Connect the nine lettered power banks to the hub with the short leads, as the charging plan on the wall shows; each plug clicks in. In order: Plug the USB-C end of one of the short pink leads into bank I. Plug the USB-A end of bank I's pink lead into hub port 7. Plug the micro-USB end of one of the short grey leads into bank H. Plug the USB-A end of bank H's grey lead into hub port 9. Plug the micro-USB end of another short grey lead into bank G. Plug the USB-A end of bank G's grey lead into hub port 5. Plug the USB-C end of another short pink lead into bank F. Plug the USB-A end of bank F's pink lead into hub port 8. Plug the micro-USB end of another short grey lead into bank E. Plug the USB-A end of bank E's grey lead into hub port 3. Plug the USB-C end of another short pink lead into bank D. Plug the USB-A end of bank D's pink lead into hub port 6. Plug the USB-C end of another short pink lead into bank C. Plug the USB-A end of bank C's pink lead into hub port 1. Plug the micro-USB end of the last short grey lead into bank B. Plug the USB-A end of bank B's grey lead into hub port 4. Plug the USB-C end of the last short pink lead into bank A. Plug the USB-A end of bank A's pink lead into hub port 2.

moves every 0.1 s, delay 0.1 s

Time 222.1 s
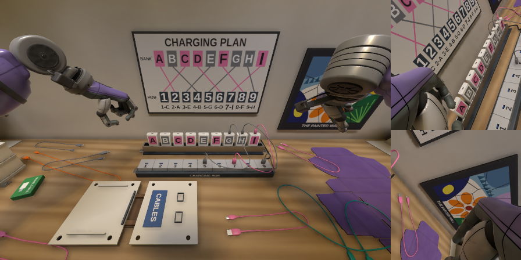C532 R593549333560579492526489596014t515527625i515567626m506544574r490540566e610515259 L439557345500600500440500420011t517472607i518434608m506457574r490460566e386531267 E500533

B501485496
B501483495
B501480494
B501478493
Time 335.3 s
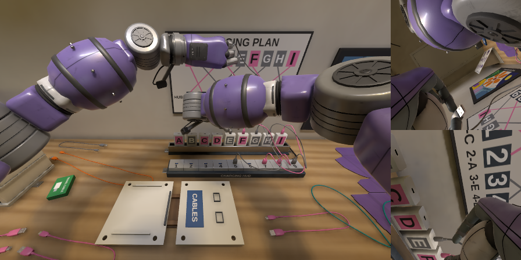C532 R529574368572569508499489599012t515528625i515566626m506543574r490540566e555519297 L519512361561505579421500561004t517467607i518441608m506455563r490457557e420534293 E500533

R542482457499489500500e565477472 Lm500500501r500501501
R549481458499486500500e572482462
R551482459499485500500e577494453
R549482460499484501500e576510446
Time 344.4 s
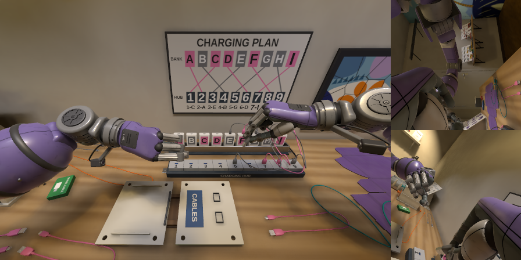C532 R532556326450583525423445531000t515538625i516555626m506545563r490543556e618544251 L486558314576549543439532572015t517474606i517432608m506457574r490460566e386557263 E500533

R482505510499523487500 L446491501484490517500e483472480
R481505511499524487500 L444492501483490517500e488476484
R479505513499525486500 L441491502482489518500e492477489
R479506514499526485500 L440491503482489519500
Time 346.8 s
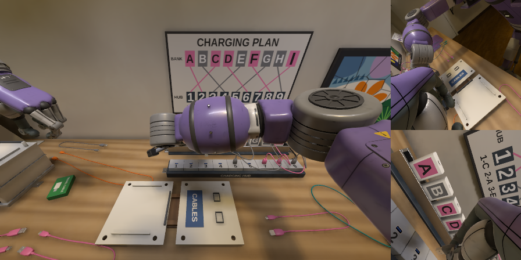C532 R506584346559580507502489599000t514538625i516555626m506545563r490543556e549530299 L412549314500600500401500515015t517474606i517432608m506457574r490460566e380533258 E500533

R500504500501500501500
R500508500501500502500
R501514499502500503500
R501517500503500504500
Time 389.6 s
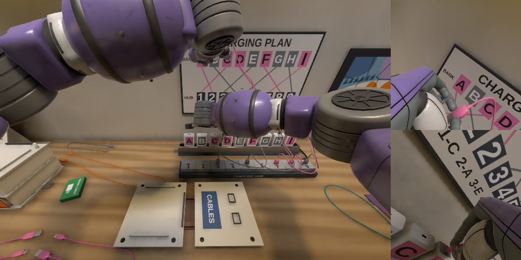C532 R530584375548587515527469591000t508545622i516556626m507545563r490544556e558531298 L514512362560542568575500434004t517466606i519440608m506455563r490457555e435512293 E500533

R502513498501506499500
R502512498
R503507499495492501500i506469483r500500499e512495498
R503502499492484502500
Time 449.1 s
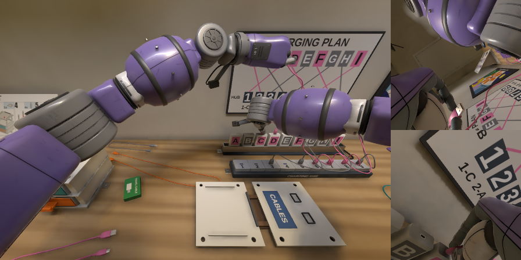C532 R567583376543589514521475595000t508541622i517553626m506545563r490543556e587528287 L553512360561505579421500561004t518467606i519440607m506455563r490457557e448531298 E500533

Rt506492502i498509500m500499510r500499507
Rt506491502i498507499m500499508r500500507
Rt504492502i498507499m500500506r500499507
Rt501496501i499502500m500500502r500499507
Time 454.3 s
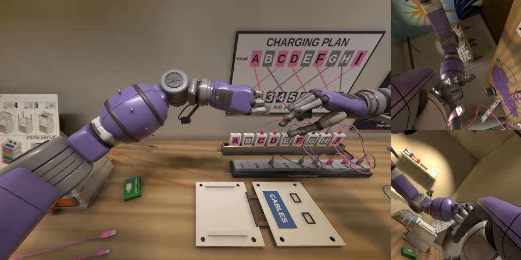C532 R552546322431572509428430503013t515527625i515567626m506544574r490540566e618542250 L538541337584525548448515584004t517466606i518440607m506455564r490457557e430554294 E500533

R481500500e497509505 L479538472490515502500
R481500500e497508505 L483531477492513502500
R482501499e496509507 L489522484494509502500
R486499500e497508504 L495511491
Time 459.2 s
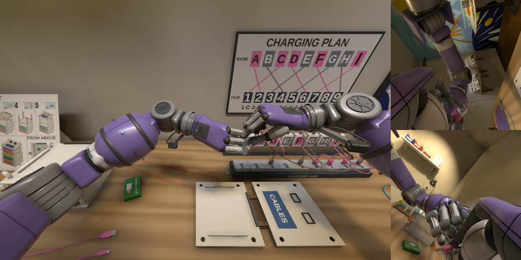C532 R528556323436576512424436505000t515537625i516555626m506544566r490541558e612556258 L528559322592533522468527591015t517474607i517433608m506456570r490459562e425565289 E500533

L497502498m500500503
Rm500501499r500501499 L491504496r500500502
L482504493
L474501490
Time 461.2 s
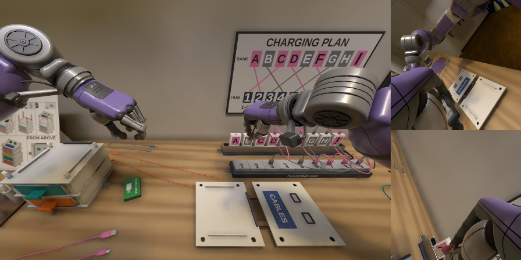C532 R539561337513593535446478581000t515537625i516555626m506545563r490543556e609543266 L460551316523596516407517533015t517474607i517432608m506456574r490460566e386534266 E500533

R499509515499528485500 L469495501489489515500
R499509514499527485500e458494538 L479497501492492510500
R500511514499526485500 L490499501496496506500
R500513513499524486500
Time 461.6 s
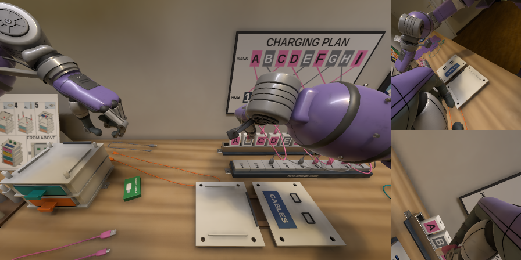C532 R540564342542588523477486596000t515537625i516555626m506545563r490543556e594542282 L447549316502600501401502516015t517474607i517432608m506456574r490460566e386529266 E500533

R500521509499517490500 L500500500
R499528505499510494500
R500533501499504497500
R500533500
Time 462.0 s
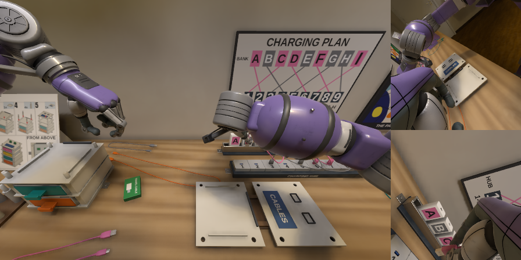C532 R540573346558581508501489599000t515537625i516555626m506545563r490543556e582544290 L446549316500600500401500515015t517474607i517432608m506456574r490460566e386528266 E500533

R500528500e500511498
R500520500e501506498
R500510500
hold
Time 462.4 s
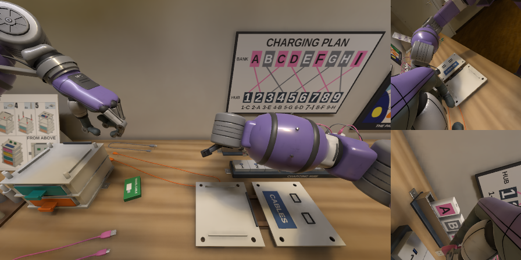C532 R541584346559580508501490599000t515537625i516555626m506545563r490543556e582549289 L446549316500600500401500515015t517474607i517432608m506456574r490460566e386529266 E500533

hold
hold
R500503499502500501500
R500507499503500502500
R499514498505500503500
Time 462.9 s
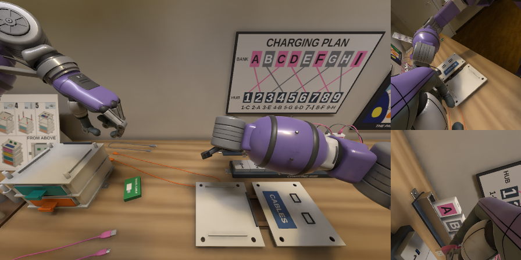C532 R540585346559581509501489599000t515537625i516555626m506545563r490543556e582550289 L446549316500600500401500515015t517474607i517432608m506456574r490460566e386529266 E500533

R499518498506500503500
R499517498506499503500
R500513499504499502500
R500508500
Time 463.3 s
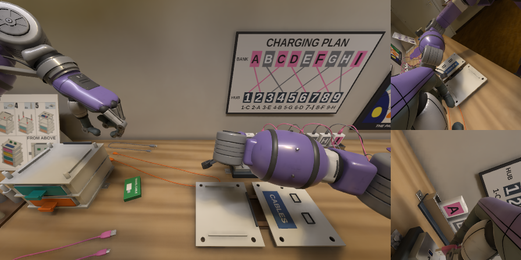C532 R540591345555582516501481598000t515537625i516555626m506545563r490543556e584554287 L446549316500600500401500515015t517474607i517432608m506456574r490460566e386528266 E500533

R500504500
hold
R500501500
hold
hold
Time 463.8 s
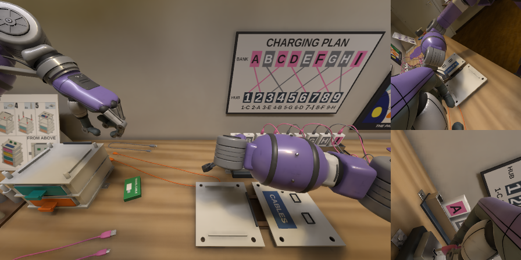C532 R540593345554582517501480598000t515537625i516555626m506545563r490543556e584556286 L446549316500600500401500515015t517474607i517432608m506456574r490460566e386529266 E500533

R500500501
hold
hold
R500501500
R500502500
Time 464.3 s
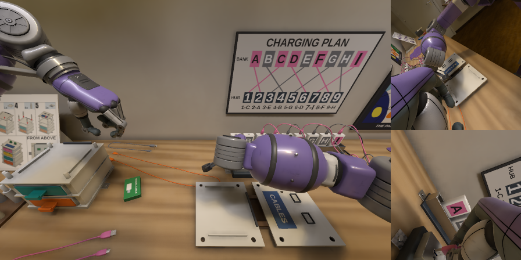C532 R540593346555582516501480598000t515537625i516555626m506545563r490543556e584556286 L446549316500600500401500515015t517474607i517432608m506456574r490460566e386529266 E500533

R500503500
R500503500
R500503500
hold
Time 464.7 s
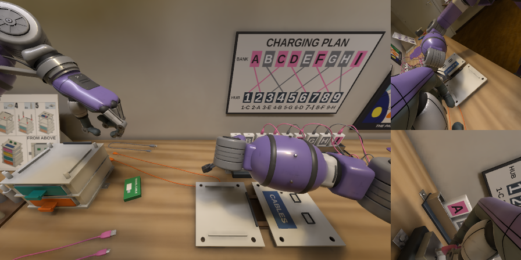C532 R540594346554582517501480598000t515537625i516555626m506545563r490543556e584556286 L446549316500600500401500515015t517474607i517432608m506456574r490460566e386529266 E500533

hold
hold
R502503500500500508500
R503505500500500514500
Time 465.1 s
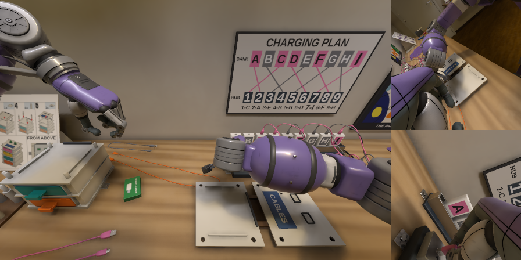C532 R540595346554583517501480598000t515537625i516555626m506545563r490543556e584556286 L446549316500600500401500515015t517474607i517432608m506456574r490460566e386529266 E500533

R502504500500500512500
hold
hold
R500500500
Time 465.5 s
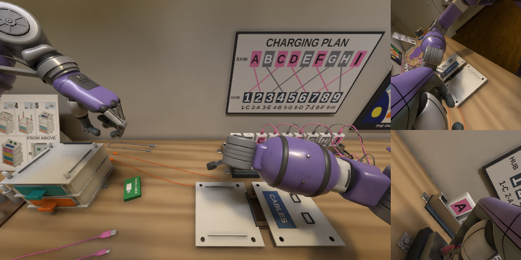C532 R540596346543589516503480598000t514537625i516555626m506545563r490543556e588558283 L446549316500600500401500515015t517474607i517432608m506456574r490460566e386529266 E500533

Rt502515495i503484494r500500501e501497501
R500501500501501500500t503525490i505475488m500500501
R500502500502502500500t505532485i507468483
R499503499504504500500
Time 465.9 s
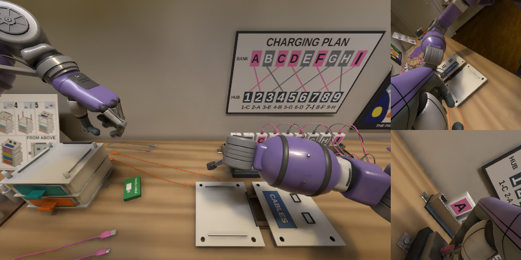C532 R540596346543589517504479598000t514537625i516554626m506545563r490543556e588557283 L446549316500600500401500515015t517474607i517432608m506456574r490460566e386528266 E500533

R499506498506507500500m500500499
R499508498506509500500t505532485
R499510498505510499500r500500499
R499511499505510499500
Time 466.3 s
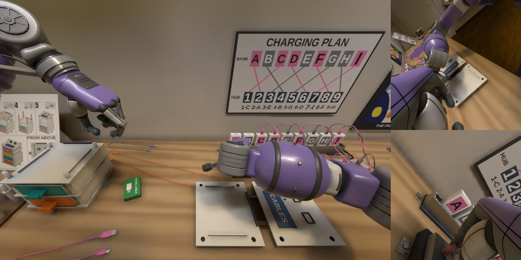C532 R540597346545587520514471595000t512539624i516554626m506545563r490543556e586559284 L446549316500600501401500515015t517474607i517432608m506456574r490460566e386528266 E500533

R500513498504510499500
R500514498504509499500
R500514498503509499500
R501514499503509499500
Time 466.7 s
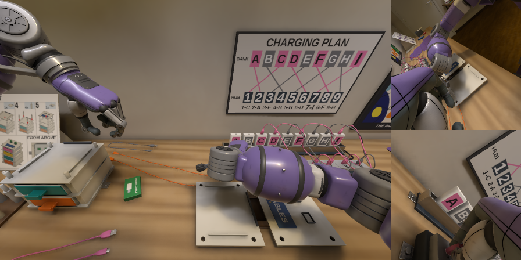C532 R539598345548585521526463589000t508542623i516556626m506545563r490543555e581562286 L446549316500600501401500515015t517474607i517432608m506456574r490460566e386528267 E500533

R501514498502508499500
R502513498500506498500
R502512499498502499500
R503507499495492500500e512494496
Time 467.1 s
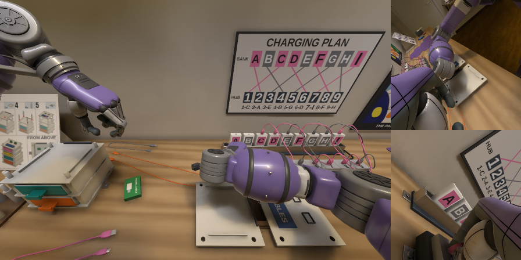C532 R539599345552583519534459585000t506545621i516556627m506545563r490543555e577565287 L446549316500600500401500515015t517474607i517432608m506456574r490460566e386528267 E500533

R504502499493483502500
R504501499494486501500
R503502500
Ri507465482
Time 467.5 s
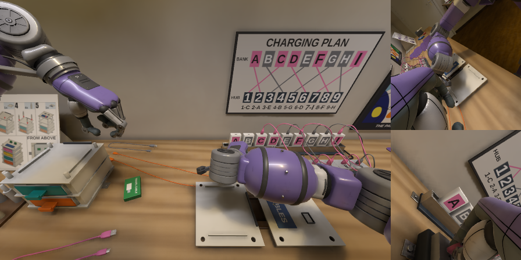C532 R539599345547585522521465591000t507544622i516556627m507545563r490543555e582562285 L446549316500600500401500515015t517474607i517432608m506456574r490460566e386529266 E500533

hold
R502502500499499501500t510523489i506468484
R501501500497497501500t509516494i504475489
R500499500496495500500t509513495i504478491
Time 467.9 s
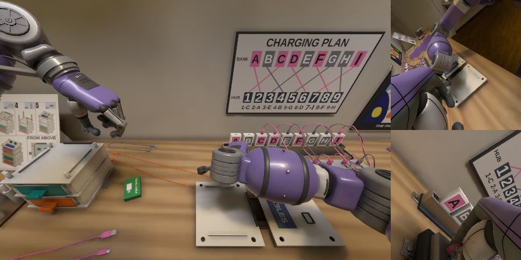C532 R539599345547586522520466592000t508543622i516556627m507545563r490543555e583562285 L446549316500600500401500515015t517474607i517432608m506456574r490460566e386528266 E500533

R500499500497495500500t508508498i502484494m500500502r500499502
Rt507498500i501495497m500497505r500499505
Rt507492502i500504499m500500507r500498509
Rt507491502i500504499m500499510r500498509
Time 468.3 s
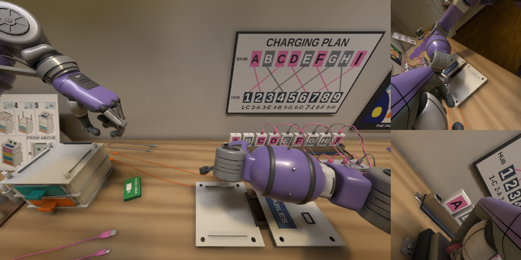C532 R539598345546586522515469594000t510540623i516557626m507543566r490542558e584561284 L446549316500600500401500515015t517474607i517432608m506456574r490460566e386528266 E500533

Rt504492501i499504499m500501509r500499509
Rt503493501i499503499m499500507
Rt503493501i499501500m499501504r500500504
Rt503490501i499503500
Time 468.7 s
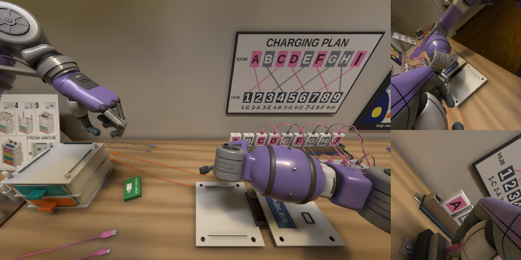C532 R539598345545586522515468594002t514535624i516561625m506543575r490540567e585560285 L446549316500600500401500515015t517474607i517432608m506456574r490460566e386528266 E500533

R499501500499500500500t503487501i499505500
R498499500498500499500t503486501i500504500
R496495500495498496500t503488501r500500499
R495492501491496493500t503491501m500500499
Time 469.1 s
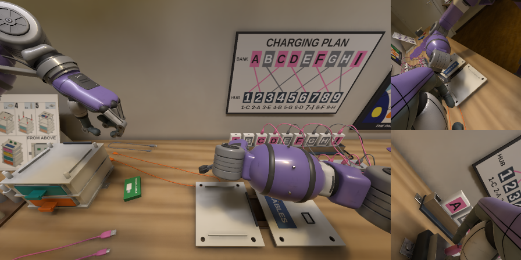C532 R538597345546586521514470594014t516526624i515565625m506544577r490540569e584560285 L446549316500600500401500515015t517474607i517432608m506456574r490460566e386528266 E500533

R494490503488495489500t500499500m500500498r500500498
R494490503487495488500t498505500r500500498
R496492502489495490500t497507500m500499498
R498494502492496493500
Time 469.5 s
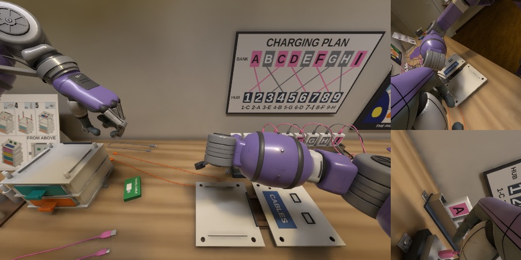C532 R537593345558581510504484599017t516523624i516566625m506544575r490540567e579556289 L446549316500600500401500515015t517474607i517432608m506456574r490460566e386528266 E500533

R499497501495498496500
hold
hold
R498491500 L499501502499495500500t500498500i500502500
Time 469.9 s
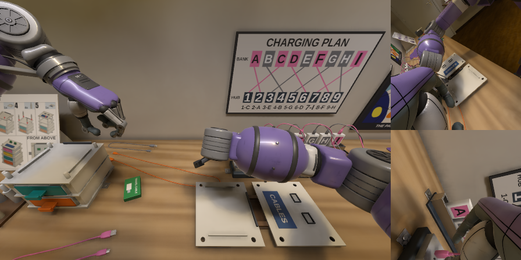C532 R536592345562578507501490600013t515527624i515566625m506543574r490540566e577554290 L446549316500600500401500515015t517474607i517432608m506456574r490460566e386528266 E500533

R497480500e498488504 L497502504499489500500t500497499i500503499
R496464500e499480505 L493503507500480500500t500498500i500502500
R498452500e499475505 L491504508501474500500t500498499i500502499
R499444500e498469505 L491504509501471500500t500501500i500500501
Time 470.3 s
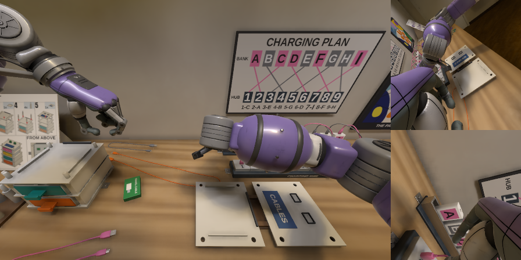C532 R535584345561579507501490599013t515527624i515566625m506543574r490540566e577550291 L445550317500600499400500500012t517472606i517434607m506456574r490460566e385529264 E500533

R502444499t500499500i499502500e500460503 L491505510500470500500t500501500
R511450498500502500500e507458498 L490504511500469500500
R524462496500503500500e517465491 L490504511501470500500
R539476493500505500500e529471483 L491504510501470500500i500500499
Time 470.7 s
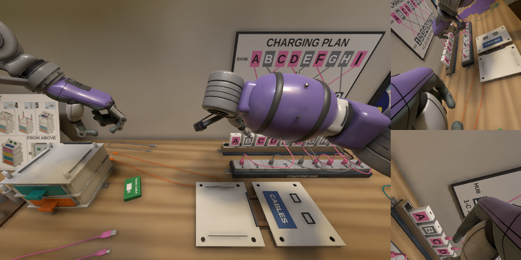C532 R537562345562579507502490599014t515526624i515567625m506543574r490540566e578535292 L441552321499600499409499459013t517472606i517434608m506456574r490460566e380529257 E500533

R551486490500506500500e538473475 L492505510500470500500e497501493
R558491489500508501500e541473468 L491505510500469500500e496500491
R558492489500508501500e538476465 L491505511501469500500e497497495
R557493489500507501500e535486465 L490504510501470500500
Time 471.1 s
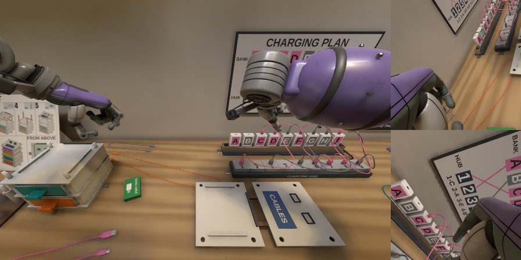C532 R559554341561579501512489599014t515526624i515567625m506543574r490540566e592523283 L436554326500600499439499421013t517473606i517434607m506456574r490460566e378529253 E500533

R558492489500507500500 L491504510500470500500
R557493490500507500500 L491504510500470500500
R554493490500507500500 L492505511500469500500
R544495492500506500500 L491505511500469500500
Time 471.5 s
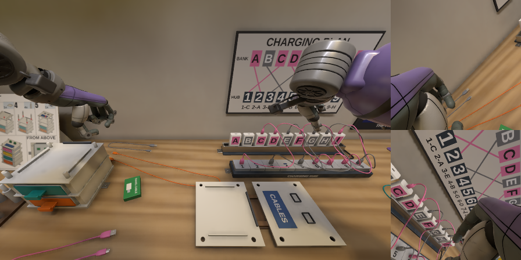C532 R583551336561579495521489597014t515526624i515567625m506543574r490540566e605521269 L432555331500600500478500402013t517473606i517434607m506456574r490460566e378528253 E500533

R531496494500504500500 L491505511500470500500
R516497497 L490505511500470500500e509492514
L490505510500469501500e511492517
L490504510501469501500e511494517
